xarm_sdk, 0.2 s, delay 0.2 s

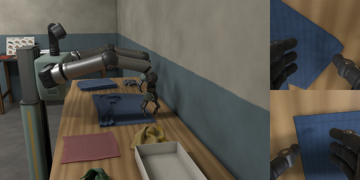R 661 -132 55, -4 0 -100, -99 -14 4, 45, tips 0 -32 144, 23 31 147, 0 31 147, -23 30 147. L 686 369 58, -3 0 -100, 99 14 -3, 55, tips 0 37 145, 23 -36 146, 0 -36 147, -23 -36 146. Base. Camera 450 -1653 674, 7 95 -29, 100 -7 0
right.set_servo_cartesian([660.5, -131.6, 54.5, 177.9, 0.4, -82.2])
right.set_gripper_position(303)
right.move_thumb(0.0, -31.9, 144.4)
right.move_index(23.0, 30.5, 146.5)
right.move_middle(0.0, 30.7, 146.6)
right.move_ring(-23.0, 30.2, 146.5)
left.set_servo_cartesian([686.1, 369.0, 57.7, -178.3, -0.3, 97.8])
left.set_gripper_position(372)
left.move_thumb(0.0, 36.9, 144.7)
left.move_index(23.0, -35.7, 146.4)
left.move_middle(0.0, -36.0, 146.7)
left.move_ring(-23.0, -35.7, 146.5)
base.move(0.0, 0.0, 0.0)

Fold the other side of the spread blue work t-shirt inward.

right.set_servo_cartesian([663.4, -130.1, 47.2, 177.8, 0.4, -82.1])
right.set_gripper_position(305)
right.move_thumb(0.0, -32.3, 144.4)
right.move_index(23.0, 30.6, 147.0)
right.move_middle(0.0, 30.5, 146.9)
right.move_ring(-23.0, 30.3, 146.5)
left.set_servo_cartesian([697.5, 368.3, 50.9, -178.4, -0.6, 98.0])
left.move_thumb(0.0, 37.3, 144.7)
left.move_index(23.0, -35.8, 146.6)
left.move_middle(0.0, -35.2, 146.4)
left.move_ring(-23.0, -35.1, 146.0)
base.move(0.1, 0.0, 0.0)
